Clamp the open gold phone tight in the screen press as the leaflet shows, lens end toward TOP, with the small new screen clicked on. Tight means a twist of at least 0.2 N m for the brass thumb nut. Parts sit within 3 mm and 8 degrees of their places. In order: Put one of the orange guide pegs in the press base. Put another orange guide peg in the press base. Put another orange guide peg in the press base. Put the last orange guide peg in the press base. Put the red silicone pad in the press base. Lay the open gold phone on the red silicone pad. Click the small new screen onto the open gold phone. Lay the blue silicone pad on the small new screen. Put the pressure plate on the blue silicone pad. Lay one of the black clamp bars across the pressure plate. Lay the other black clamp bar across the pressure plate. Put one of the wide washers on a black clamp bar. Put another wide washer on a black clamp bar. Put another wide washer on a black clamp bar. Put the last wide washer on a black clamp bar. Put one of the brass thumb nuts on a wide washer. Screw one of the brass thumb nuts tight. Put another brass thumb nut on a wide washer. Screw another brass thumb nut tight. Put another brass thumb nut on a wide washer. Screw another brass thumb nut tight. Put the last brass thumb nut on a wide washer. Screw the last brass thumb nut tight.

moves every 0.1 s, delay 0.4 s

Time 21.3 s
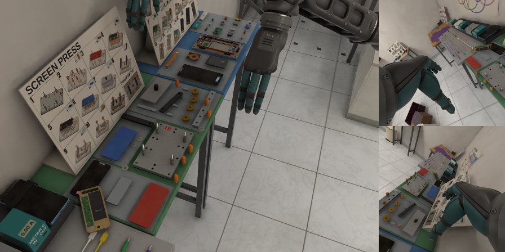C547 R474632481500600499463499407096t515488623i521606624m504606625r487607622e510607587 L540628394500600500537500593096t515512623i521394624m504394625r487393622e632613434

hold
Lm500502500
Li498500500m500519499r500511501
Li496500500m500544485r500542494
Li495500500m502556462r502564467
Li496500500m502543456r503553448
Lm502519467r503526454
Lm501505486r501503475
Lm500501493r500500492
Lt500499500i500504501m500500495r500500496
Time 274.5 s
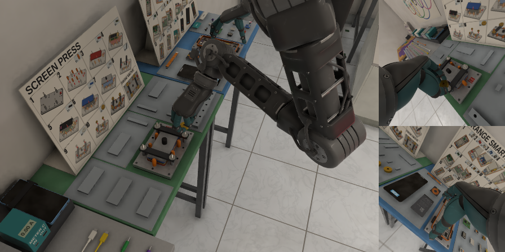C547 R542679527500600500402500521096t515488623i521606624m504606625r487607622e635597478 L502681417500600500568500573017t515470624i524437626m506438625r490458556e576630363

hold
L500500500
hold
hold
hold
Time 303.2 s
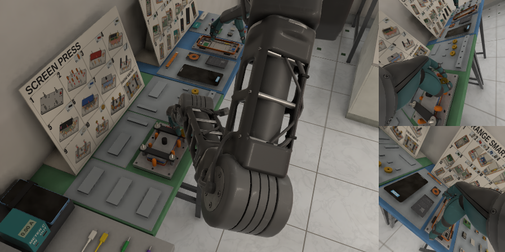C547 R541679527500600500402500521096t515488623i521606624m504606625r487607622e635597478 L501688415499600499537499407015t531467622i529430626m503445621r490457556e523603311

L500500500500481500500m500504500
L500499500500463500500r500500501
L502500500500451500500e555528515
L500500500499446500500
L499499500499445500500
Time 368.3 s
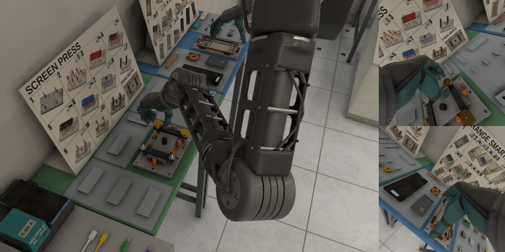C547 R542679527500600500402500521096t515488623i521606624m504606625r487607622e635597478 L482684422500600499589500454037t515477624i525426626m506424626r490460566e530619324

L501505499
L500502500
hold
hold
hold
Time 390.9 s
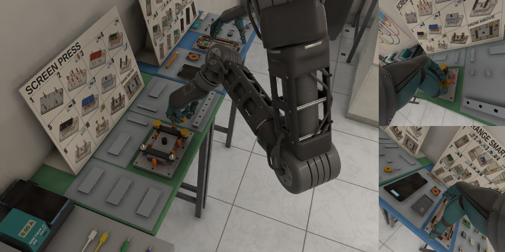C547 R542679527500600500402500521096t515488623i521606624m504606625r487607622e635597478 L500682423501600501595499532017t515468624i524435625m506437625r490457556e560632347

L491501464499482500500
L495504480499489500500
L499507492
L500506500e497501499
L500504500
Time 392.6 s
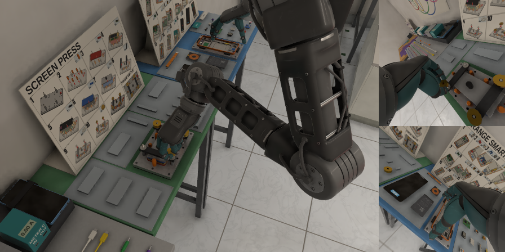C547 R542679527500600500402500521096t515488623i521606624m504606625r487607622e635597478 L494684395501600500568500574017t515468624i524435625m506437625r490457556e567627342

hold
L500503500
L500506500500504500500
L500505499501523500500
L500502499501543501500e477470443
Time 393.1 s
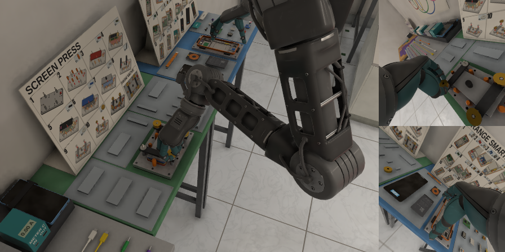C547 R542679527500600500402500521096t515488623i521606624m504606625r487607622e635597478 L494685395501600500568500574017t515468624i524435625m506437625r490457556e567627342

L500501499500555501500
L500501499500558500500
L500501500501558500500t501486496m500505499r500499500
L500501500501554500500t501490497i499506498m500504499e446449456
L501501500501535500500t500496499i500502499m500501499r499500500
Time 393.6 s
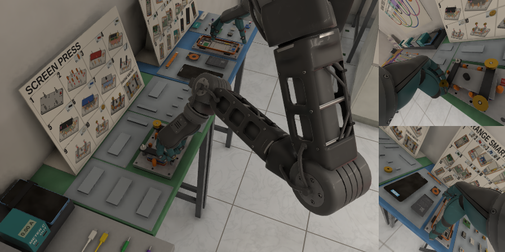C547 R542679527500600500402500521096t515488623i521606624m504606625r487607622e635597478 L494687395500600500591500542017t515469624i523436625m506437624r490457556e563622331

L501501500501515499500t500501500i500499500m500499500r500501500
Lt499503500i500497500m500496500
Lt500505500i500496500m500495500
Lt500504500
Lm500498500
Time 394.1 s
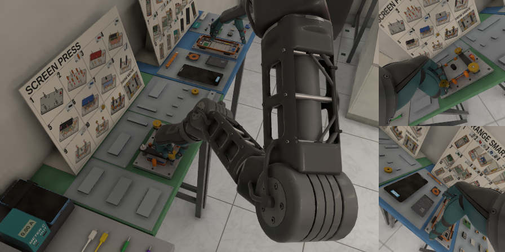C547 R541679527500600500402500521096t515488623i521606624m504606625r487607622e635597478 L494687394500600500593500463018t516469624i524435625m506437624r489457556e541599307

Lt500502500m500499500r500501503
Lm500499501r500501505
L499500500t500502501m500498501r500501505
L499500501i500499501r500501506
L499500501r500501505
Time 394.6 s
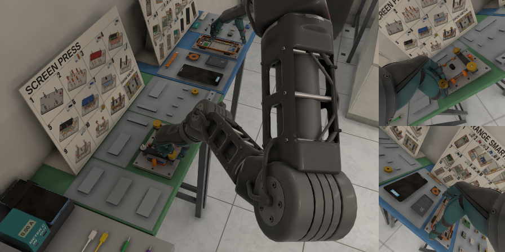C547 R542679527500600500402500521096t515488623i521606624m504606625r487607622e635597478 L494687394501600500592500461028t515474624i524431625m506432624r490458556e540598306

Lt500501500r500501504
hold
Lr500500501
hold
hold
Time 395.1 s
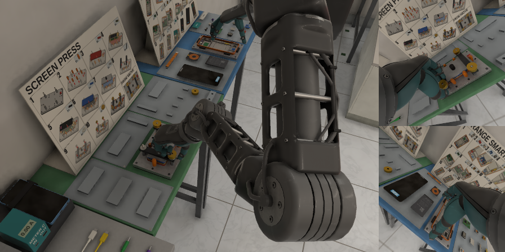C547 R542679527500600500402500521096t515488623i521606624m504606625r487607622e635597478 L494687395501600500592500461031t515476625i524430626m506430625r490460564e540599306

L489500497
L479500495499500500500
L477500497
L483500501
L489500507t501495500
L493499511t502495500
L496499513t504494499
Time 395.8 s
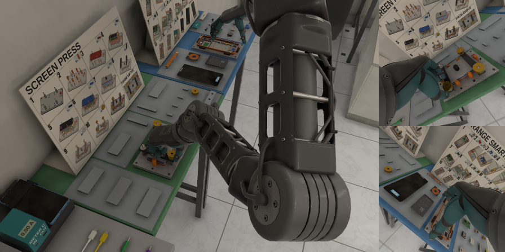C547 R542679527500600500402500521096t515488623i521606624m504606625r487607622e635597478 L489687393501600499592499461036t515481625i524430626m506430625r490460566e538598306

L499500515
L505501514t507496500
L510501512t507500500
L513501507
L514501503t503505501
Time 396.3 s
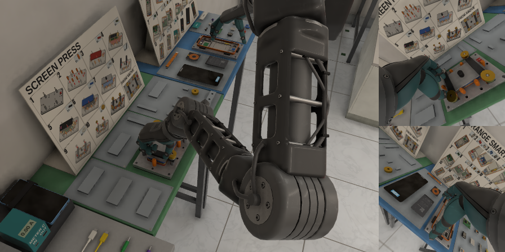C547 R542679527500600500402500521096t515488623i521606624m504606625r487607622e635597478 L483687396500600499592499461031t511475624i524430626m506430625r490460566e536602308

L513500498t501505501
L511501494t499507502
L505500489t498504501
L500500485t496504501
L494500483t495502500
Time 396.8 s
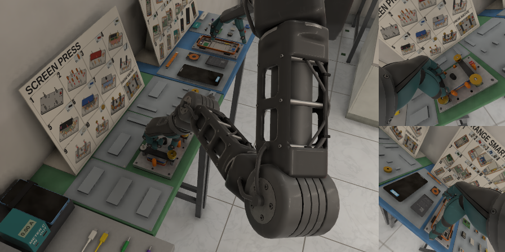C547 R542679527500600500402500521096t515488623i521606624m504606625r487607622e635597478 L488687401501600499592499462028t519473624i524430626m506430625r490460566e539606311

L489500484t492500499
L485500490t491497499
L484499498t493493499
L488499506t497493499
L493500510t500494499
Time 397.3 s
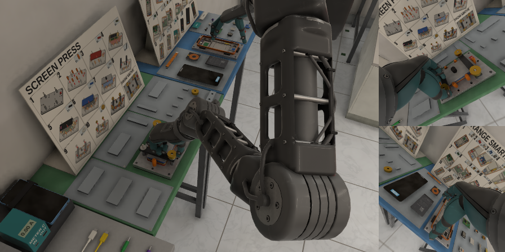C547 R542679527500600500402500521096t515488623i521606624m504606625r487607622e635597478 L490687395501600500592499462038t520483625i524430626m506430625r490460566e539601307

L496500512t501496499
L499500513t503497500
L504500513t505499500
L509501510t506501501
L512501507t506504501
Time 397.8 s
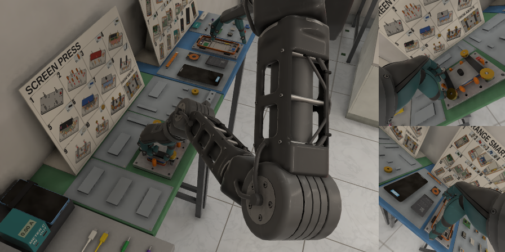C547 R542679527500600500402500521096t515488623i521606624m504606625r487607622e635597478 L484687395501600499592499461031t509476624i524430626m506430625r490460566e537601308

L514501504t506506502
L514501499t505508502
L513501494t503509502
L507501487t500509501
L501501484t498506500
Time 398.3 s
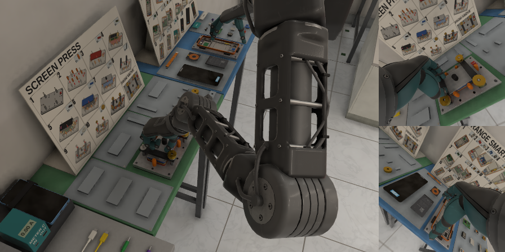C547 R542679527500600500402500521096t515488623i521606624m504606625r487607622e635597478 L486687401500600499592499461025t514470623i524430626m506430625r490460566e539606311

L494500483t496504500e491484490
L489500485t494500500
L485500491t494497500
L486500498t494493499
L489499506t497492499
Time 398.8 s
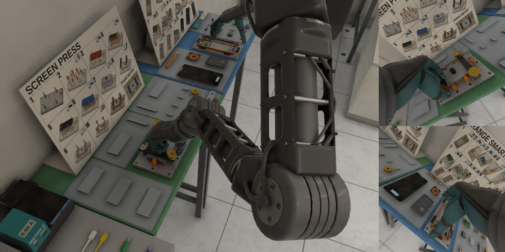C547 R542679527500600500402500521096t515488623i521606624m504606625r487607622e635597478 L491687397501600500592499461037t521482625i524430626m506430625r490460566e540602308

L492499510t499492499
L496500513t502493499
L499500513t503495500
L505500513t506496500
L509500512t507499501
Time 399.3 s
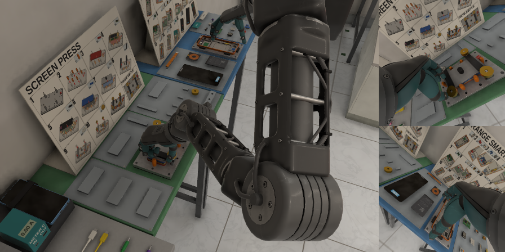C547 R542679527500600500402500521096t515488623i521606624m504606625r487607622e635597478 L485687394501600499592499461035t511480624i524430626m506430625r490460566e537600307

L512501508t507502501
L514501503t506504501
L514501499t504506501
L513501494t502508501
L508501488t500510501
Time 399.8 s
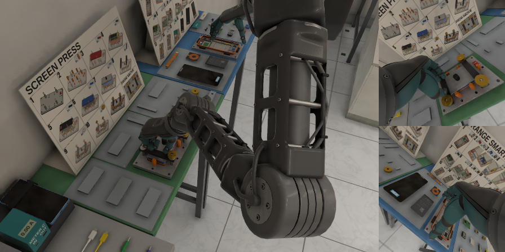C547 R542679527500600500402500521096t515488623i521606624m504606625r487607622e635597478 L485687400500600499592499461025t513470623i524430626m506430625r490460566e537605310

L502501483t498508501
L494501482t496506501
L489501484t492504501
L486500490t491499500
L485499498t492494499
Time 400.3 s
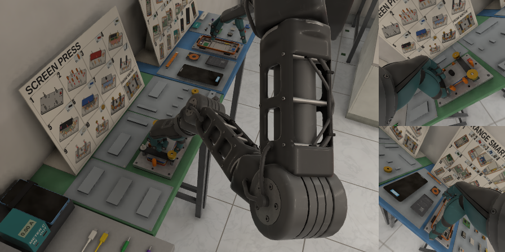C547 R542679527500600500402500521096t515488623i521606624m504606625r487607622e635597478 L491687398501600500592499461031t522476624i524430626m506430625r490460566e540604309

L489499506t496493499
L493500510t499493499
L496500512t501494499
L499500513t504495499
L504500513t506495500
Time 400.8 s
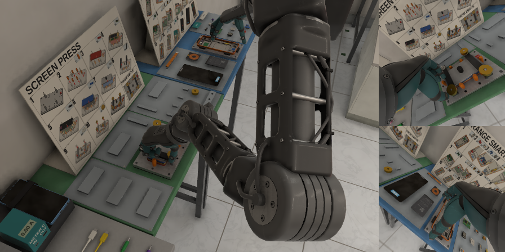C547 R542679527500600500402500521096t515488623i521606624m504606625r487607622e635597478 L486687393501600499592499461037t512482625i524430626m506430625r490460566e537599307

L509501512t507498500
L513501508t508501501
L515501504t507504501
L514501499t505506502
L513501494t502508502e502492494
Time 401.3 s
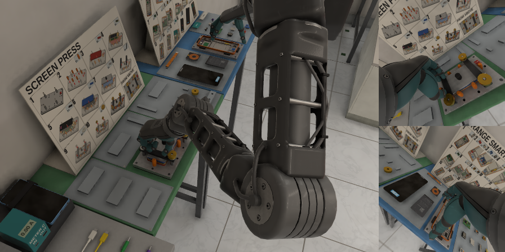C547 R542679527500600500402500521096t515488623i521606624m504606625r487607622e635597478 L484687399500600499592500461027t510472623i524430626m506430625r490460566e537605310

L512500485t499506501e500483489
L513501480t497505501e500479487
L509501484t496503500
L503500494t497501500
Lt498499499
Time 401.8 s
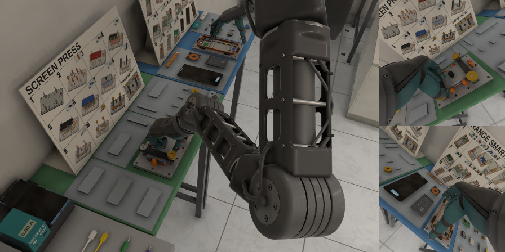C547 R542679527500600500402500521096t515488623i521606624m504606625r487607622e635597478 L491687400500600499592499461030t520475624i524430626m506430625r490460566e540605310

Lt499498500
hold
Lt500499500
L498500500
L489500497
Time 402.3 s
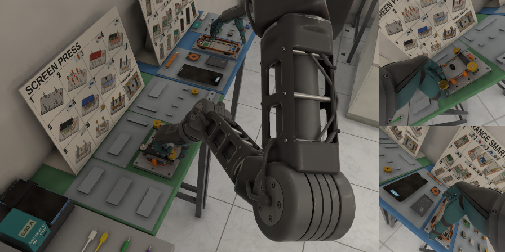C547 R542679527500600500402500521096t515488623i521606624m504606625r487607622e635597478 L494687395500600499592499461033t515478624i524430626m506430625r490460566e540599306

L480500495
L479500497
L484500502
L489500508t501495499
L492500511t502495500
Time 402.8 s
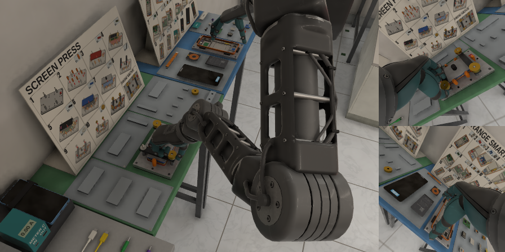C547 R542679527500600500402500521096t515488623i521606624m504606625r487607622e635597478 L491687394501600499592499461033t515478625i524430626m506430625r490460566e539599306

L496500513
L500500514t505495500
L506500513t506497500
L510500511t506500500
L513501508t506503500
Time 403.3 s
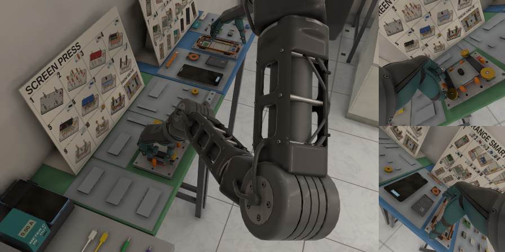C547 R542679527500600500402500521096t515488623i521606624m504606625r487607622e635597478 L484687395500600499592499461033t511478624i524430626m506430625r490460566e536601308

L514501504t503505501
L513501499t501506501
L511501494t499506501
L506500489t498504500
L501500484t496504500
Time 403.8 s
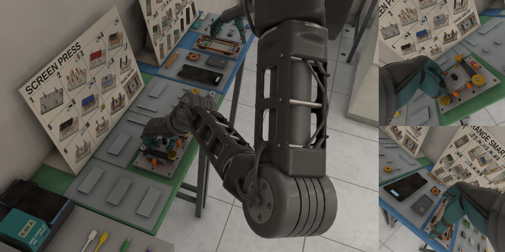C547 R542679527500600500402500521096t515488623i521606624m504606625r487607622e635597478 L487687401500600499592499461027t518471623i524430626m506430625r490460566e538606311

L494500482t495502500
L488500484t493500500
L485500491t492497500
L485499499t493494499
L488499507t497494499
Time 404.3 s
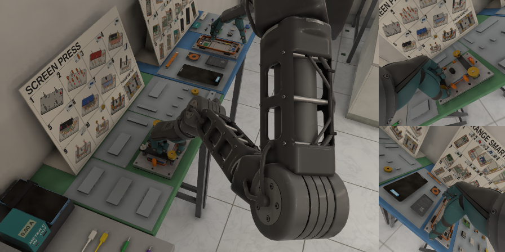C547 R542679527500600500402500521096t515488623i521606624m504606625r487607622e635597478 L491687397501600500592499462035t521480625i524430626m506430625r490460566e540602308

L492500510t500494499
L496500512t502495500
L500500513t504497500
L505500512t506499500
L508501510t506501501
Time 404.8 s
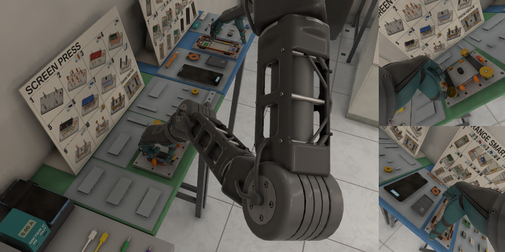C547 R542679527500600500402500521096t515488623i521606624m504606625r487607622e635597478 L485687395501600499592499461033t510478624i524430626m506430625r490460566e537600307

L512501507t506503501
L514501504t506505502e504501500
L514501499t504507501e503496497
L512501494t502509502
L507500488t500507501
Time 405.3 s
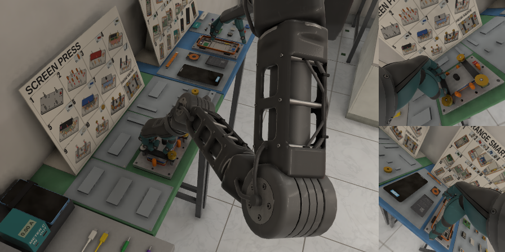C547 R542679527500600500402500521096t515488623i521606624m504606625r487607622e635597478 L485687400500600499592499461026t513471623i524430626m506430625r490460566e538605311

L501500484t498507501
L495501482t496505500
L489501484t493503500
L485500490t492499499
L485499498t492495499
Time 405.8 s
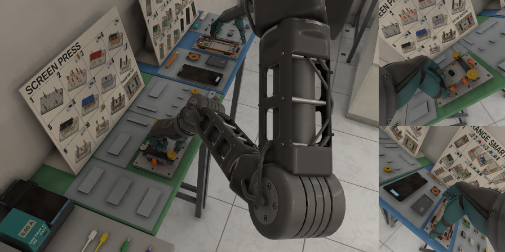C547 R542679528500600500402500521096t515488623i521606624m504606625r487607622e635597478 L491687398501600500592499461032t521476625i524430626m506430625r490460566e539604309

L488499506t495492499
L492500510t498493499
L496500512t502493499
L499500513t504495500
L505500513t506496500
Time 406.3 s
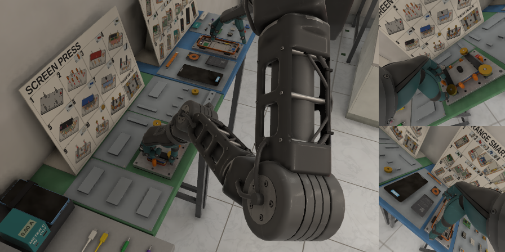C547 R542679527500600500402500521096t515488623i521606624m504606625r487607622e635597478 L486687393501600499592499461038t512483625i524430626m506430625r490460566e537599307

L509500512t507499501
L513500508t508502501
L514501503t507505501
L513501498t504507501
L511501494t502508501
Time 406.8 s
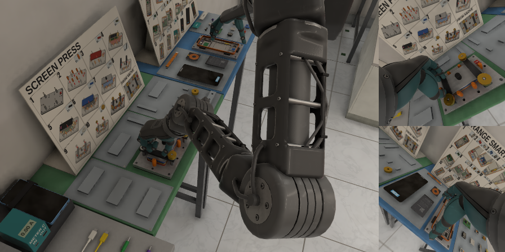C547 R542679527500600500402500521096t515488623i521606624m504606625r487607622e635597478 L484687399500600499592499461027t510471623i524430626m506430625r490460566e537605310

L506500488t499507501
L501500484t497505501
L495501482t495505501
L489501483t492503501
L485500490t491498500
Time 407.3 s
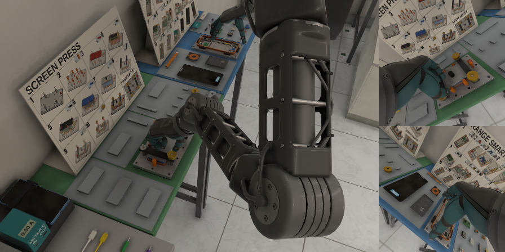C547 R542679527500600500402500521096t515488623i521606624m504606625r487607622e635597478 L490687400500600499592499461030t520475624i524430626m506430625r490460566e540605310

L485499499t492494499
L489499507t496493499
L492500510t499493499
L496500512t502495499
L499500513t504496499
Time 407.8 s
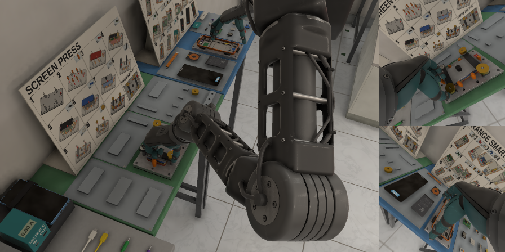C547 R542679527500600500402500521096t515488623i521606624m504606625r487607622e635597478 L487687393501600499592499462038t514483625i524430626m506430625r490460566e538599307

L505500512t505498500e501509506
L509500510t506501501e502507504
L512500507t507503501e504504502
L514501503t506505501
L514501499t504508502
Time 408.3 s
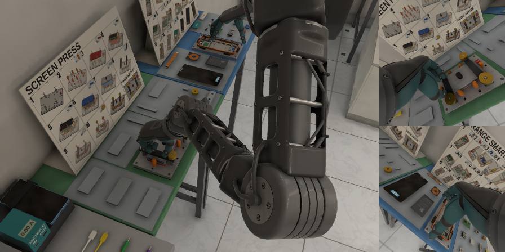C547 R542679527500600500402500521096t515488623i521606624m504606625r487607622e635597478 L484687398500600499592499461028t510473623i524430626m506430625r490460566e537604310

L514501494t503510502
L514501485t500511502
L513501480t498507501
L508500484t496504500
Lt497499500
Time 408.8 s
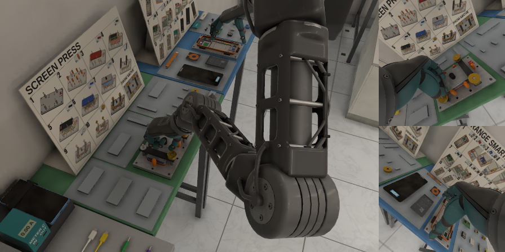C547 R542679527500600500402500521096t515488623i521606624m504606625r487607622e635597478 L489687401500600500592500461027t519471624i524430626m506430625r490460566e539605311

Lt498497499
hold
L501500500t499498500
hold
L499500500t500499500
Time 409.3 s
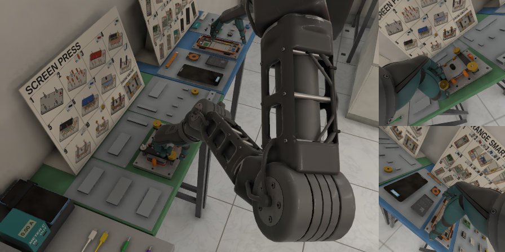C547 R542679527500600500402500521096t515488623i521606624m504606625r487607622e635597478 L493687395500600499592499461035t516480625i524430626m506430625r490460566e540599306

L489500497
L479500495
L479500497
L483500501
L488500507t500494500
L491499511
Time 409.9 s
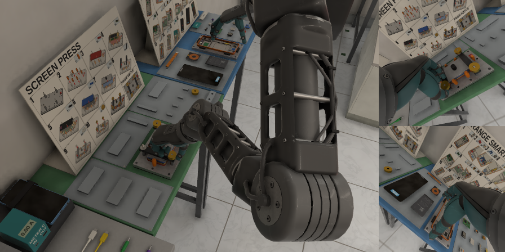C547 R542679527500600500402500521096t515488623i521606624m504606625r487607622e635597478 L491687394501600499592499461033t515478624i524430626m506430625r490460566e539599306

L495499514t503493499
L500500515t505494499
L505501514t506495499
L509501512t507499500
L513500509t507502501
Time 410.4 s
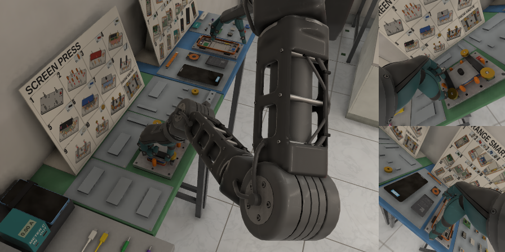C547 R542679527500600500402500521096t515488623i521606624m504606625r487607622e635597478 L484687395500600499592499461034t511479625i524430626m506430625r490460566e536601308

L513500503t504503501
L513500499t502506501
L511501495t500506501
L506500489t498506501
L500500484t497504501
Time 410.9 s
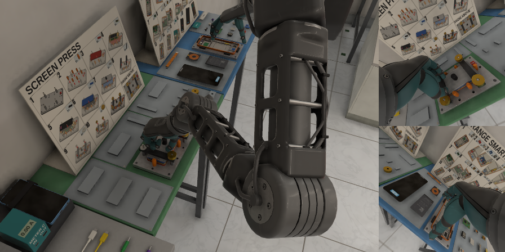C547 R542679527500600500402500521096t515488623i521606624m504606625r487607622e635597478 L487687401500600499592499461026t517471623i524430626m506430625r490460566e538606311

L494500483t495503501
L488500484t493501500
L485500490t492497499
L484499498t493493499e491499500
L488499507t497492499
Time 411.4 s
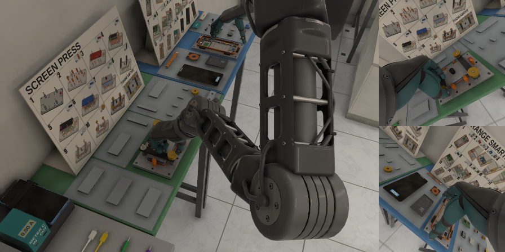C547 R542679528500600500402500521096t515488623i521606624m504606625r487607622e635597478 L491687397501600500592499462035t521480625i524430626m506430625r490460566e540602308

L492500511t499494499
L496500512t502495499
L500500512
L504500512t505499500
L508500512t508500501
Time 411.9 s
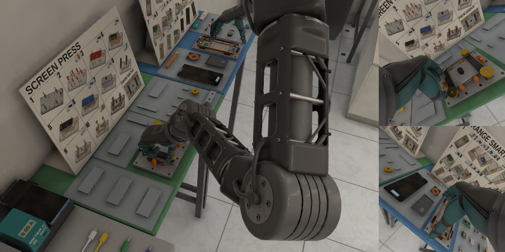C547 R542679527500600500402500521096t515488623i521606624m504606625r487607622e635597478 L485687395500600499592499461033t511477624i524430626m506430625r490460566e536600307

L512500511t511500501
L516500508t514502502
L518500505t517505502
L518500501t519510503
L516500496t520515503
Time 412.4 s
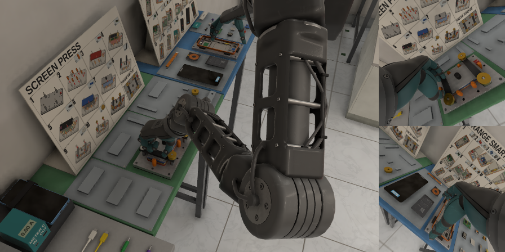C547 R541679527500600500402500521096t515488623i521606624m504606625r487607622e635597478 L485687399500600498592500461027t505472623i524430626m506430625r490460566e537605310

L513499491t521520504
L508499489t520525504
L504500489t517530505
L501500494t513533504
L500500499t508536504
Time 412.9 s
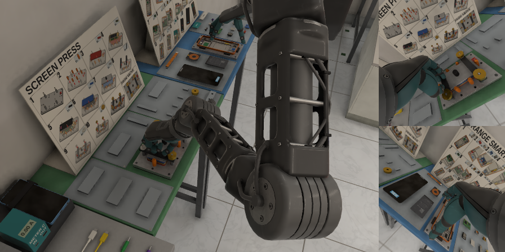C547 R541679527499600500402499521096t515488623i521606624m504606625r487607622e635597478 L487687397498600498592501461014t512459620i524430626m506430625r490460566e539603309

L500501505t505537503
L502501509t504536502
L505502512t502533501
L509502513t501530500
L514502513t500527499
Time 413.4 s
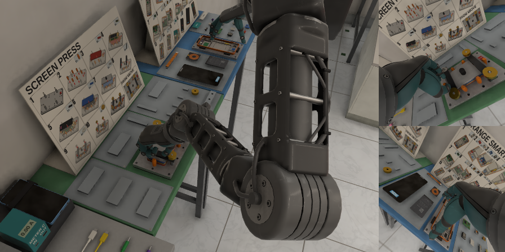C547 R541679527499600500402500521096t515488623i521606624m504606625r487607622e635597478 L483687394499600499592501462024t526469622i524430626m506430625r490460566e537600307

L518503512t502524499
L522503510
L524502506t510523500
L526502503t514524500
L527502498t517527501e505493495
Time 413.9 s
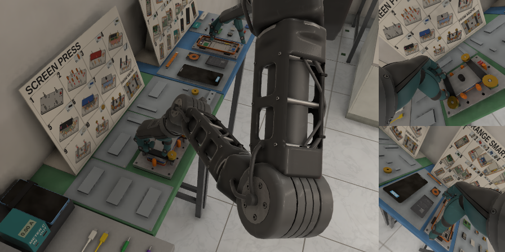C547 R541679527499600500402499521096t515488623i521606624m504606625r487607622e635597478 L482686398498600499592501461035t512480625i524430626m506430625r490460566e537604310

L529502491t520530501e504485490
L531502485t521535501e504480487
L529502487t520541502e504484490
L523506493t519545501
Lt501508500
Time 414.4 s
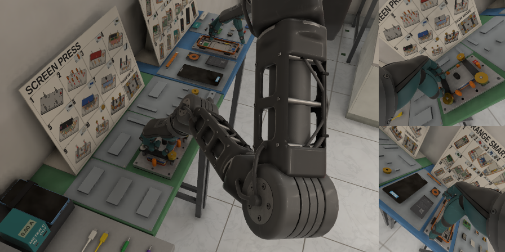C547 R540679527499600500402499521096t515488623i521606624m504606625r487607622e635597478 L486687398497600499592502460022t508467622i524430626m506430625r490460566e539604310

Lt491481501
Lt487474501
Lt491480500
Lt495490499
L500500500500497500500
